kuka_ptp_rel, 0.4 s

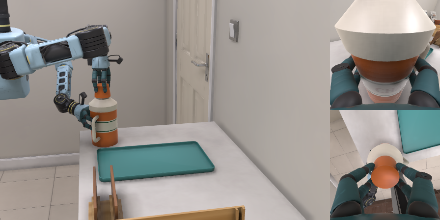R joints 105 27 -96 107 103 -87 -166, 408 -43 245, 0 0 -100, -43 -90 0, 42, tips 19 -28 130, 19 30 131, -19 29 131, -19 -29 131. L joints 75 33 -132 119 -53 -53 -147, 402 -37 97, 63 -75 -21, -77 -64 0, 105, tips 18 61 131, 19 -61 131, -19 -60 132, -19 60 131. Torso joints 701. Base. Camera 72 -1599 663, 35 88 -31, 93 -37 0

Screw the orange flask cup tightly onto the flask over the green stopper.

R: PTP_REL {A1 0.40, A2 -0.18, A3 -0.44, A4 -0.12, A5 0.40, A6 0.21, A7 10.89}
R: GRIP(27.5)
R: SET_index({index_x 1.0, index_y -0.4, index_z -0.4})
R: SET_middle({middle_x 1.0, middle_y -0.4, middle_z -0.3})
R: SET_ring({ring_x 1.0, ring_y -0.7, ring_z 0.6})
L: GRIP(90.4)
